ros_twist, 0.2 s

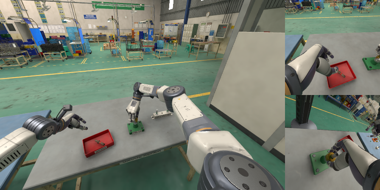R 581 -412 96, 0 -1 -100, -33 94 -1, 28, tips 16 24 124, 23 68 125, 6 68 125, -10 43 56, -22 42 50. L 655 -117 188, -9 -57 -82, -98 18 -1, 22, tips 15 -21 124, 15 -73 126, 6 -43 74, -10 -40 66, -22 -39 60. Base. Camera 116 -60 645, 63 -58 -52, -67 -74 0

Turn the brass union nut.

right_twist: {linear: {x: -0.003, y: 0.002, z: 0.000}, angular: {x: -0.01, y: 0.01, z: -2.14}}
right_gripper: {position: 0.014}
right_thumb: {thumb_x: 0.000, thumb_y: 0.000, thumb_z: 0.000}
right_index: {index_x: 0.000, index_y: 0.000, index_z: 0.000}
right_middle: {middle_x: 0.000, middle_y: 0.000, middle_z: 0.000}
right_ring: {ring_x: 0.000, ring_y: 0.000, ring_z: 0.000}
right_little: {little_x: 0.000, little_y: 0.000, little_z: 0.000}
left_twist: {linear: {x: 0.000, y: 0.000, z: 0.000}, angular: {x: 0.00, y: 0.00, z: 0.00}}
left_gripper: {position: 0.022}
left_thumb: {thumb_x: 0.000, thumb_y: 0.000, thumb_z: 0.000}
left_index: {index_x: 0.000, index_y: 0.000, index_z: 0.000}
left_middle: {middle_x: 0.000, middle_y: 0.000, middle_z: 0.000}
left_ring: {ring_x: 0.000, ring_y: 0.000, ring_z: 0.000}
left_little: {little_x: 0.000, little_y: 0.000, little_z: 0.000}
cmd_vel: {linear: {x: 0.000, y: 0.000}, angular: {z: 0.00}}
